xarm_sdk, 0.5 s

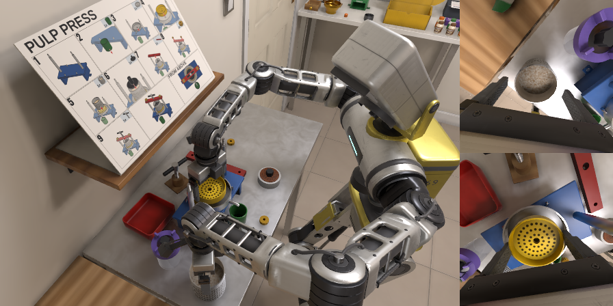R 498 -22 118, 1 -1 -100, -67 -74 0, 99. L 499 230 107, 0 0 -100, 5 -100 0, 110. Base. Camera 439 612 894, -1 -71 -71, -100 2 -1
right.set_servo_cartesian([498.2, -22.2, 117.7, 179.9, -0.6, -42.4])
right.set_gripper_position(763)
left.set_servo_cartesian([499.0, 230.4, 106.9, 180.0, 0.1, 2.9])
left.set_gripper_position(850)
base.move(0.0, 0.0, 0.0)

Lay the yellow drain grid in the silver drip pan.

right.set_servo_cartesian([498.8, -21.7, 107.2, 180.1, 0.3, -42.4])
right.set_gripper_position(717)
left.set_servo_cartesian([499.0, 230.3, 106.9, 180.0, 0.1, 2.9])
base.move(-0.2, 0.0, 0.0)
